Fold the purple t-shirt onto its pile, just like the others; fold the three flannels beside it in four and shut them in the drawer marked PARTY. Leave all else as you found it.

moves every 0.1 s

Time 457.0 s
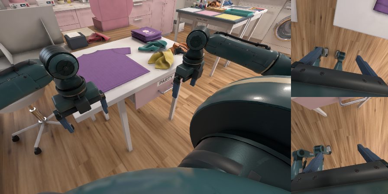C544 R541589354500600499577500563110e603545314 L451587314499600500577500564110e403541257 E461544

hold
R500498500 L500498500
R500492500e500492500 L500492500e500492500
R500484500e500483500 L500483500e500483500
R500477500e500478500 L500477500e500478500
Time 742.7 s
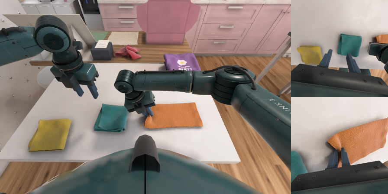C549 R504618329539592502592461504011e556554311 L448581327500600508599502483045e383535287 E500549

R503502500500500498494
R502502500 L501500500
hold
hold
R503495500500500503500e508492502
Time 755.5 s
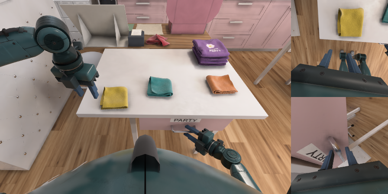C549 R551651327442534574499591458036e582605217 L448581327500600508599502483045e383535286 E500549

R500500500500500500484
R500500501
R499500501500500500464
R498501502
hold
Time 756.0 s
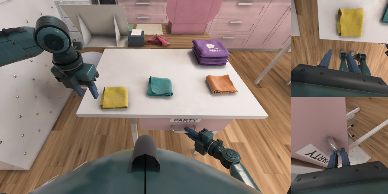C549 R551652328442534574500591458012e582605218 L448581327500600508599502483045e383535287 E500549

hold
hold
hold
R499499496
R499499489
R498499482
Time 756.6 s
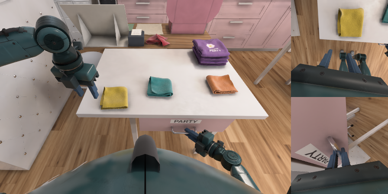C549 R551652325442534574500591458012e582604216 L448581327500600508599502483045e383535286 E500549

R498500478
R498500476
R498500475
R498500472
R498500470
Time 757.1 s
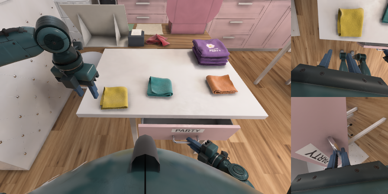C549 R550652312442534574500591458012e580601205 L448581327500600508599502483045e383535286 E500549

R498500469
R498500468
R498500467
R498500467e494485476
R498500467
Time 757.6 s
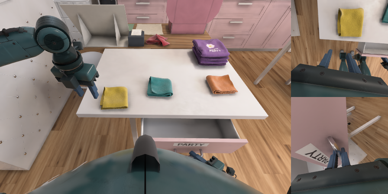C549 R550652295443534574500591458012e576595192 L448581327500600508599502483045e383535286 E500549

R498500467
R498501468
R498501469
R498501471
R498501472
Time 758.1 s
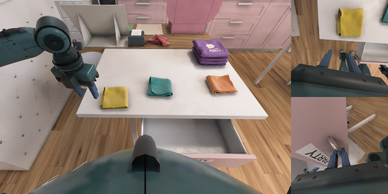C549 R550652280443534575500591458012e570587182 L448581327500600508599502483045e383535286 E500549

R498501475
R498501477
R498501480
R498501483
R498501489
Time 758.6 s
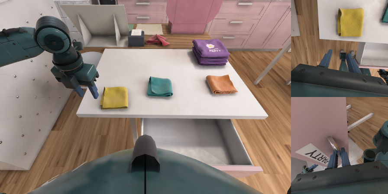C549 R550651270443534575500591458012e566582176 L448581327500600508599502483045e383535286 E500549

hold
hold
hold
R499501499499500501518
R499500500499500501524
R500500500
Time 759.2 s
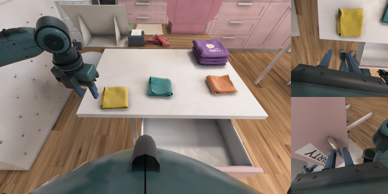C549 R550652270442534574499591458023e566582176 L448581327500600508599502483045e383535286 E500549

hold
hold
hold
hold
R505497492
R511495484
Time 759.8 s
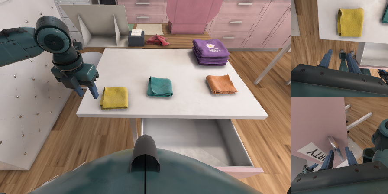C549 R551651269442534574499591458036e566581175 L448581327500600508599502483045e383535286 E500549

R513492481500499500503
R514490484
R516487488
R518483492
R519479494500499500500
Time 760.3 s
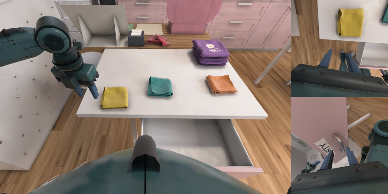C549 R560643261442534574499590457039e569574171 L448581327500600508599502483045e383535286 E500549

R520474494500498501500
R520471495e505487494
R520469497500499501503e491494495
R517469500500499500500e484499496
R514468504499500500500e485501498
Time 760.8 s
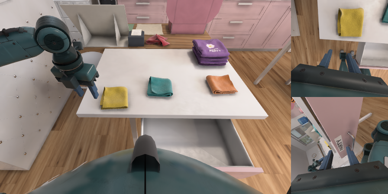C549 R570629259440534572500590457042e569568168 L448581327500600508599502483045e383535286 E500549

R513465512498501500500e486507501
R512464519498501500500e487515506
R511465526498501499500e491523512
R510468530498501499504e497529518
R509475533498500498500e507532523
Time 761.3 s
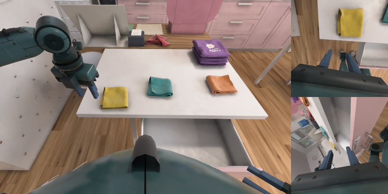C549 R577609272441538571500588453046e564578172 L448581327500600508599502483045e383535286 E500549

R510481535497499496505e523527524
R510484540496498494500e540519525
R509486545496497493500e551515531
R509488548496497493500
R509489550496497493500
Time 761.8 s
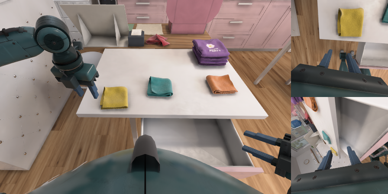C549 R582601296443550565514584447047e586588189 L448581327500600508599502483045e383535286 E500549

R508490550496496493500
R507492548496496493503
R506494543496495492500
R505496538496494490503
R504497535495491488500
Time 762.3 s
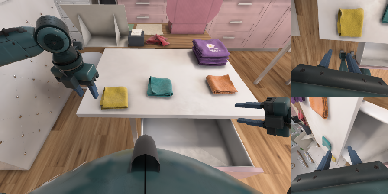C549 R586597320446564554533575443051e612584216 L448581327500600508599502483045e383535286 E500549

R503497533495489487500
R504498530495489486500
R504498528495489486500e521471546
R504499526495489486500e513475545
R504499525496489486503e505482543
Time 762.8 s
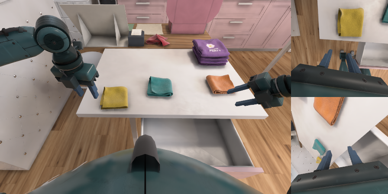C549 R588596336456582536562557446052e626569242 L448581327500600508599502483045e383535286 E500549

R504499524496489486500e497491543
R503498524495490487500
R501498523496490487500
R501498523496490487500
R501499523496490487500
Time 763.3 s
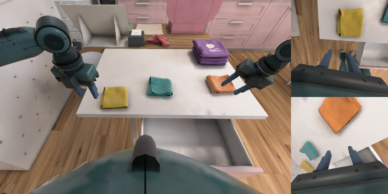C549 R589595348470593522582537456054e621567266 L448581327500600508599502483045e383535287 E500549

R500499522496490488500
R500500521496490488500
R500502521496491488500
R500504521496491488500
R500505519497492489500
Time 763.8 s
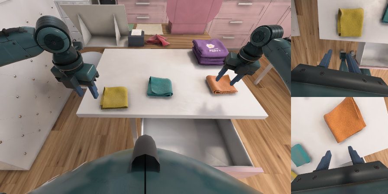C549 R589596360491599509595511472054e611564284 L448581327500600508599502483045e383535286 E500549

R500506518497492490500
R499508517497492490500
R499508516497492490500
R500508516497493490500
R500509515497493491500
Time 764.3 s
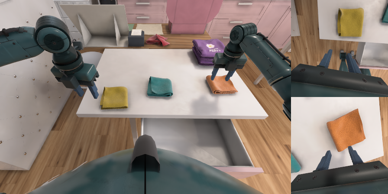C549 R589600369508600503599493485054e601560295 L448581327500600508599502483045e383535286 E500549

R499509514498493492500
R499509513498494493500
R500508511498495493500
R500508511498495493500
R500507510498495494500
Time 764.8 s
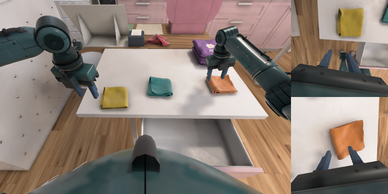C549 R589605376522597500597478499054e591557302 L448581327500600508599502483045e383535286 E500549

R499504505
R500501502500499499500
hold
R500500500
R500502500500500500506
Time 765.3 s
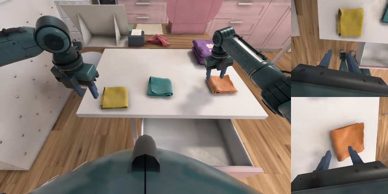C549 R589606377524597500597476500054e589557303 L448581327500600508599502483045e383535286 E500549

R502508503
R503514506500500501500
R502516505
R500516502
R500515500
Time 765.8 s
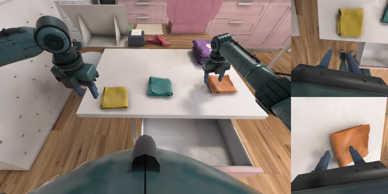C549 R590613379523597500597477500060e586558304 L448581327500600508599502483045e383535286 E500549

R500513500
R500510500
R500508500500500500495
R501504500
R502501500500500498493
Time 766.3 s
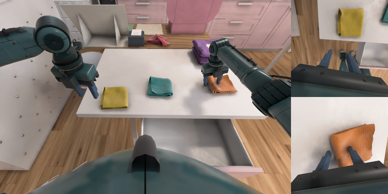C549 R590617379524597500597476500051e585560304 L448581327500600508599502483045e383535286 E500549

R503500500500500497500
R503501500500500497495
R504501500500500497500
R503501500500500497495
R503500500500500497500
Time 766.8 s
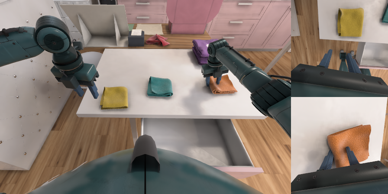C549 R592617379530595500595470500040e584560304 L448581327500600508599502483045e383535287 E500549

R503500500500500497495
R503500500500500496500
R503501500500500495494
R503501500500500494500
R503500500500500494495
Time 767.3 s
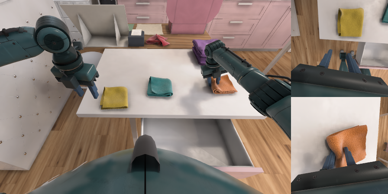C549 R593617379538592500592462501026e584560304 L448581327500600508599502483045e383535286 E500549

R503500500500500495500
R502500500500500497495
R503500500
R503500500
hold
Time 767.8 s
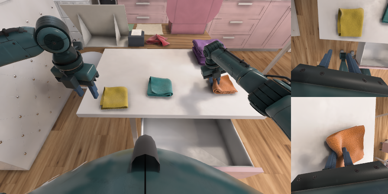C549 R595617378542591500591458501021e583560305 L448581327500600508599502483045e383535286 E500549

R501500500
R501500500500500500490
R501500500500500500490
R501500500500500500493
R501501500500500500493
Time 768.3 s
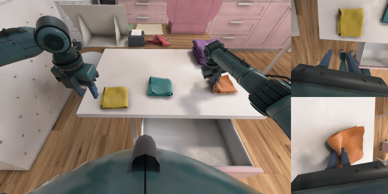C549 R595617379542591500591458501012e584560305 L448581327500600508599502483045e383535287 E500549

R501501500500500500494
R501501500500501500494
R500502500500501500494
R500502500
hold
hold
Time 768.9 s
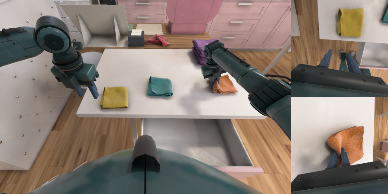C549 R595616379542591500591458500011e583560305 L448581327500600508599502483045e383535287 E500549

R502495500500500502500
R504488500500500505500
R505483499500500507500
R504481499500500507500
R504479499500501507500
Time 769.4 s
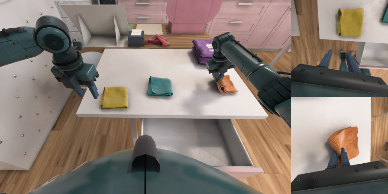C549 R597609378533595500595467499011e587557304 L448581327500600508599502483045e383535286 E500549

R504478497500501508500
R503476496500500508500
R503473494500500507500
R502471491500500507500e517489494
R502470488500500508500
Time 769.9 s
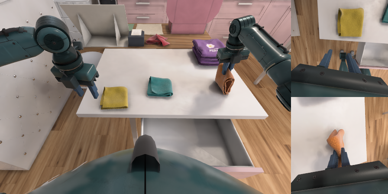C549 R599595375519598500598481499011e595552301 L448581327500600508599502483045e383535286 E500549

R502473485500500508500
R501479482499500508500
R500485478499500507500
R498488474500500505500e523502481
R496491468500500504500e528500475
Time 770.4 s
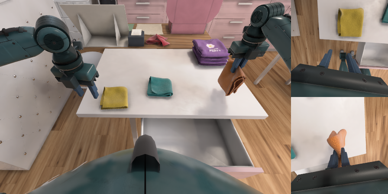C549 R598585363508600500600492499010e606552293 L448581327500600508599502483045e383535286 E500549

R495493464500500504500e530495472
R494495461499500504500e530491469
R493496460499500505500e529488467
R494499460e526487467
R495501461
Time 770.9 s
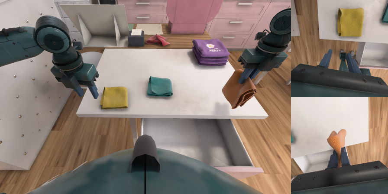C549 R595582342502600500600498499010e622547276 L448581327500600508599502483045e383535286 E500549

R495503459
R495505458499500500500
R495506460
R496507463500500499500
R497509468
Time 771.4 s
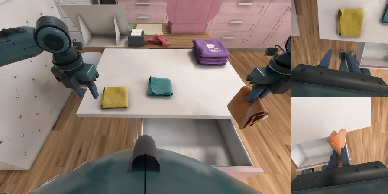C549 R593585320504600501600496499010e630543259 L448581327500600508599502483045e383535286 E500549

R497511473499500499500
R497515479499500498500
R498520485500500498500
R498526488500500497500
R499530491500500497500
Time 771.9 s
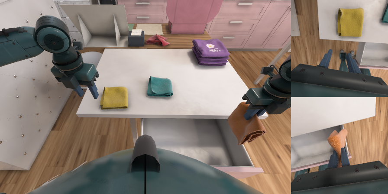C549 R592596311508600500600492499010e633541251 L448581327500600508599502483045e383535287 E500549

R499531494500500497500
R500528496500500497500
R500525498500500497500
R500524499500500497500
R500522499500500497500
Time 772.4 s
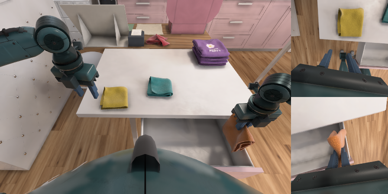C549 R592611309514599500599486499010e632545252 L448581327500600508599502483045e383535286 E500549

R500520499500500497500
R500518500500500497500
R500516500
R500509500500500499500
hold
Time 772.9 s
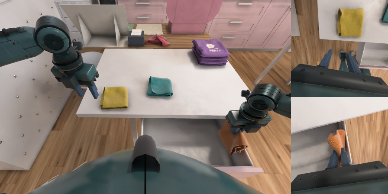C549 R592619309517599499599483499010e631549254 L448581327500600508599502483045e383535286 E500549

R500500500
hold
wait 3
R503505501500500498500
R507511502500500496500
R508515502500500495500
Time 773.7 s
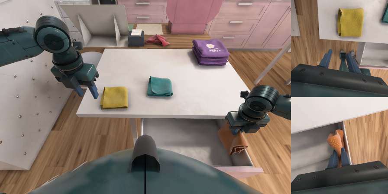C549 R593620309519598499598481499010e630550254 L448581327500600508599502483045e383535286 E500549

R506516502500500495500
R503518502500500494500
R500520503500500493500
R497522504500500492500
R493521504501500491500
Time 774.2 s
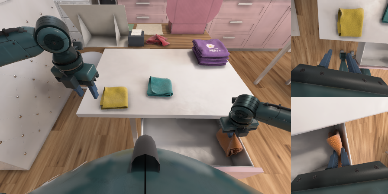C549 R594632311531595499595469499010e627558259 L448581327500600508599502483045e383535286 E500549

R487518503500500489500
R482514503500500488500
R480512502500501488500
R479513501500501488500
R480514501500500488500
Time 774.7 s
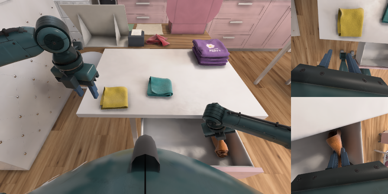C549 R585640312551586499586449498010e615572270 L448581327500600508599502483045e383535286 E500549

R482515501500500489500
R484515500500500490500
R486515500500500490500
R489515500500500491500
R492514500500500492500
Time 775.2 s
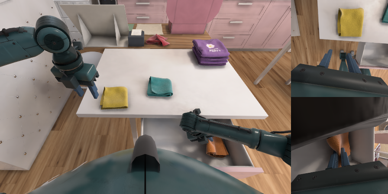C549 R577648312566575499575434498010e602582277 L448581327500600508599502483045e383535286 E500549

R494513500499500493500
R496511500500500495500
R498507500500499497500
hold
R500500500500500500500
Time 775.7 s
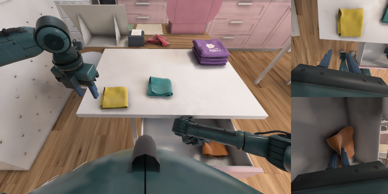C549 R575653312572569499569428499010e596586279 L448581327500600508599502483045e383535286 E500549

hold
R501501500
R504503500
R507505500500500500512
R506502500
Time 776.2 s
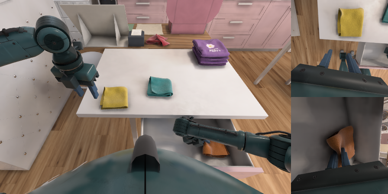C549 R576654312572569499569428499017e597586278 L448581327500600508599502483045e383535286 E500549

R505499500500500500517
R505496500
R505495500
R503496500
hold
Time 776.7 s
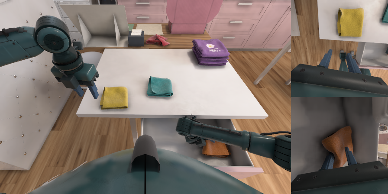C549 R579652312572569499569428499034e599584278 L448581327500600508599502483045e383535286 E500549

hold
hold
R491496500e496499506
R482491500
R479487500e490498511
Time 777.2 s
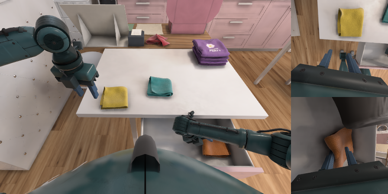C549 R574649312572569499569428499034e597584280 L448581327500600508599502483045e383535286 E500549

R480485500500500502503e493488518
R482480500500500506500e501479520
R484476498500500510504e509475516
R486472497500500513500e515472511
R487468497500500514503e517469509
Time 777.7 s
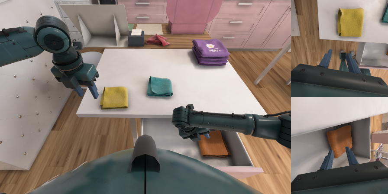C549 R565637311560580500580440499041e599573288 L448581327500600508599502483045e383535286 E500549

R487465498499500514500e517467508
R485462499499500515504e516465507
R483458501500500516500e516462505
R482455503500500517504e515467501
R482457505500500517500e513476497
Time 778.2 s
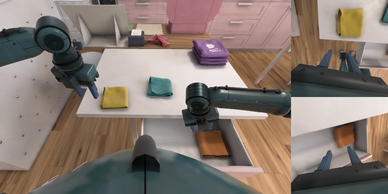C549 R556614312534594500594466499049e608555291 L448581327500600508599502483045e383535286 E500549

R482462508500500516500
R482470515500500514500
R481478523500500513504
R481483534500500512500
R481485543500500511500
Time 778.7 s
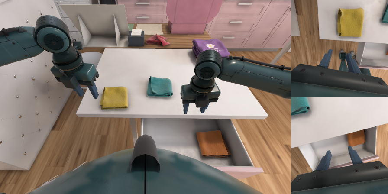C549 R545600325509600500600491499053e609549291 L448581327500600508599502483045e383535287 E500549

R482488548500500510500
R484492548500500510500
R485496546500500509500
R487499542501501508503e481499514
R488503539501501506500e481499513
